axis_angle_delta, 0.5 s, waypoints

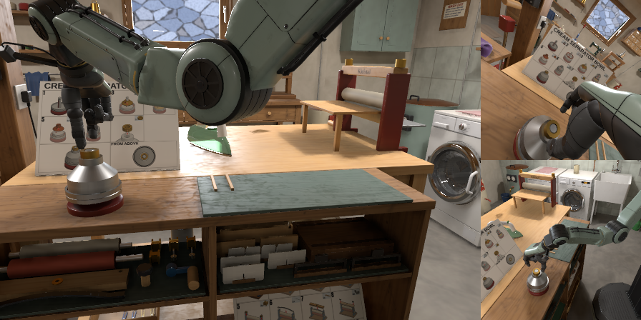R 754 210 1030, 1 0 -100, 88 -47 0, 42, tips 19 14 149, 20 98 150, 8 52 89, -13 48 79. Camera -19 345 1199, 77 -56 -30, -58 -81 2

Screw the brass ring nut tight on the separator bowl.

position: -5.6 2.9 6.3; rotation: -0.45 0.89 0.02 0.2; thumb: 0.0 0.0 0.0; index: 0.0 0.0 0.0; middle: 0.0 0.0 0.0; ring: -0.1 0.0 0.0
